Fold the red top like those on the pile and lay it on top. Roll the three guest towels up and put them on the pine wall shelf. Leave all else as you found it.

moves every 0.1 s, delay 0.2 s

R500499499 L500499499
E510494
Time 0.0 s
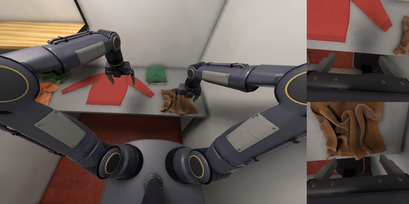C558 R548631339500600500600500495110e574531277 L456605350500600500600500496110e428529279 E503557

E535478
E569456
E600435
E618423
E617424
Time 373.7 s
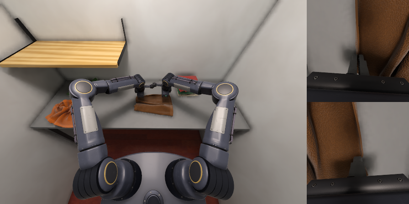C552 R519658393492597524501476597000e577581326 L475661393501596529499529404004e422577325 E500552

R500497503487500500534
R500499503487500500500
R500500503489500500504
R500506501
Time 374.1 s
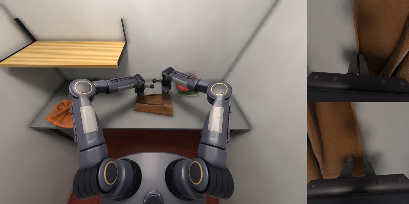C552 R519656394493599508501492600038e571586330 L475661393501596529499529404004e422577325 E500552

R500512499
R500515498500500500500
R500514499500500500493
R500509499
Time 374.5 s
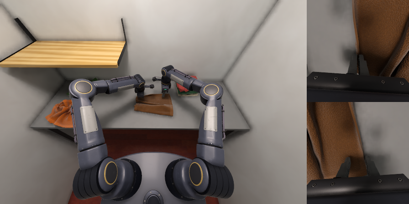C552 R519659394493600500501500600037e568589331 L475661393501596529499529404004e422577325 E500552

R500503498500500500494
R500503497
R500503497500500500493
R500503496
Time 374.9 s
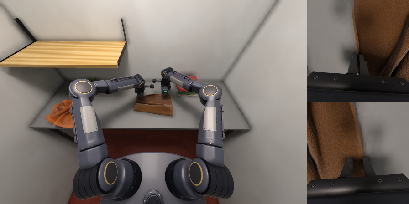C552 R519662394493600500501500600024e568590331 L475661393501596529499529404004e422577325 E500552

R500503496500500500494
R500503495
R501504496500500500493
R501504496500500500494
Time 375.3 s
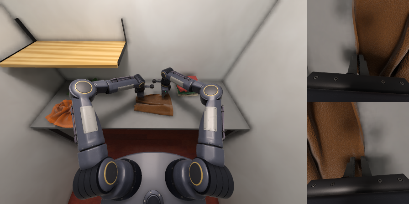C552 R519661393493600500501500600013e569589331 L475661393501596529499529404004e422577325 E500552

R501504496
hold
hold
hold
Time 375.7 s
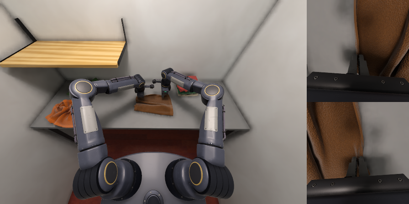C552 R519661392492600500501500600005e570588331 L475661393501596529499529404004e422577325 E500552

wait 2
R501503498505500499500e508501498 L499502499503499501500
R501502498510500499500 L499501499507499501500
R501501498512500500500 L499500499509499501500e497495496
R501499498513500500500 L499499499509500501500
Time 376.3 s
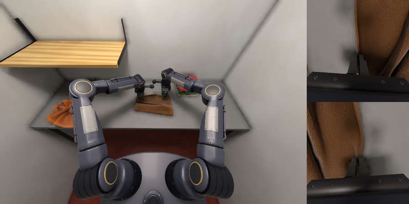C552 R519661392493600505501495600005e573587329 L475661393500595532499532405004e422575324 E500552

R501498498513500500500 L500498499509500501500
R501496499513500500500 L500496499509500501500
R501495499512500500500 L500495499508499501500
R501494500512500500500 L501494499508499500500
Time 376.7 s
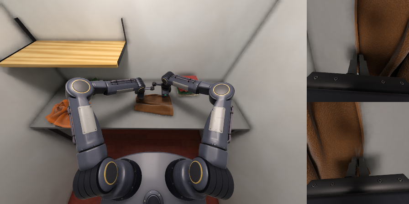C552 R519660392493597525501475597005e578581326 L475660393498590544499544410004e422572322 E500552

R501493500512500500500 L501493500508500500500
R501491500512500501500 L501492500508500501500
R501491500511500501500 L501492500507500501500
R501491500511500500500 L501491500508499501500
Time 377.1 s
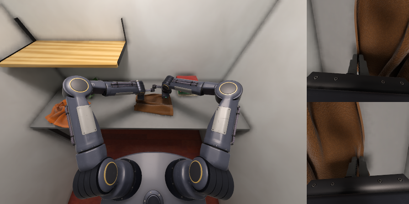C552 R519658392493591541501459591005e581576322 L475657393497584554499554416004e423569320 E500552

R501487501515500500500 L501487500510499500500
R501483501518500500500e503486491 L501483500512499501500
R502479501519499500500 L501480501513499501500
R502478502518499500500 L502479501513499501500
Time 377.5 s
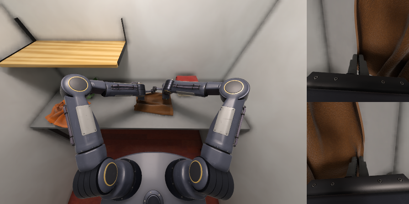C552 R520653393492581558501442581005e582570318 L476652393496576565499565424004e424565319 E500552

R502477503516499501500 L502478502512499501500
R502476503515500501500 L502476502511499501500
R502474503514500501500 L502475503510499501500
R501474503512499501500 L502475502509498501500
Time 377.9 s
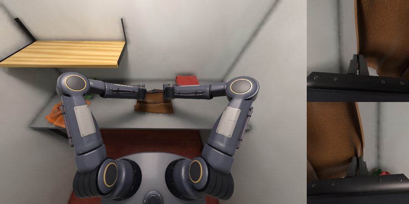C552 R521644394491565575501425566005e584566315 L477644395494564577499577436004e425561317 E500552

R502472504510499500500 L503472503509498501500
R504467505509499500500 L503468504509498501500e502493495
R504462506509498501500 L503463506508499501500e501491494
R504458508509498501500 L503458508508498501500e503489492
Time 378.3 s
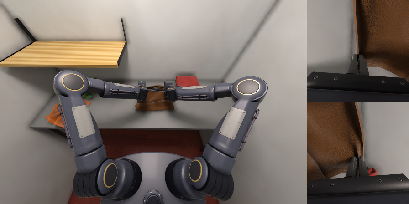C552 R521632396490553584501416554005e586563311 L478632396491554584500584446004e426558314 E500552

R503455510508498501500 L504454510508498501500e505488491
R504452511507498501500 L504452511507498501500
R504450512506498501500 L503451512507499501500
R503452512505498501500 L504452512506499501500
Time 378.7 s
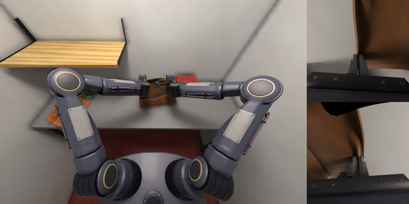C552 R523614400486544589500410544005e588556304 L479614400488544589500589455004e427553310 E500552

R503453513505498501500 L503453513505499500500
R503457513504498501500e498491491 L503457513504499500500
R502461513504499500500 L502461513504500500500
R502462513504500500500 L502462513504500500500
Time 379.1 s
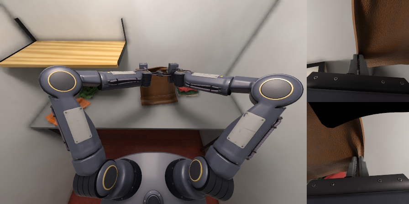C552 R524598405484538591500408539005e587550298 L480598405487539591500592461004e429549307 E500552

R501464514 L501464514503500500500e503500501
R501465514502500500500 L501465514502500500500e504502504
R502465516503500500500 L501466516502500500500
R502466516503500500500 L502466516503500500500
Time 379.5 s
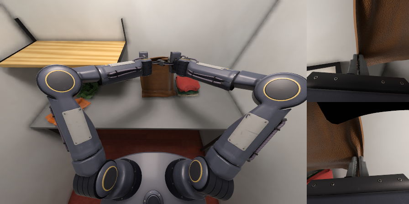C552 R525581412483534592500406535005e584548297 L481581412487535593500594465004e431548307 E500552

R502467517 L502467517503500500500
R501468518502500500500 L501469518
R501470519 L501469519502500500500
R501472519502500500500e493511518 L500471519
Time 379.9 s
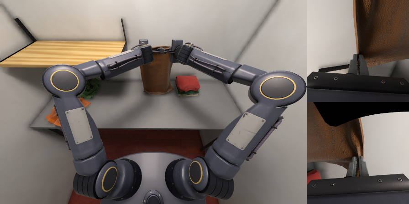C552 R526568419483532593500405532005e581548300 L482568420487532594500595468004e435549309 E500552

R500471519e491513520 L500471519
R500474518 L500475518501500500500
R500483511 L500484511
hold
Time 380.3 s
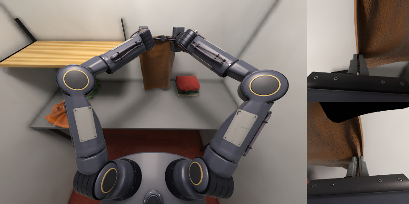C552 R526558426483531594500405531005e578552307 L482558427487531594500595468004e441552313 E500552

hold
hold
hold
hold
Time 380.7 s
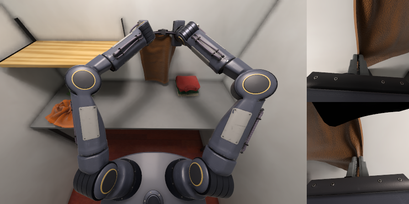C552 R526555428483530594500405531005e577553308 L482556429487531594500595469004e442553313 E500552

hold
R499499499
L499498499
hold
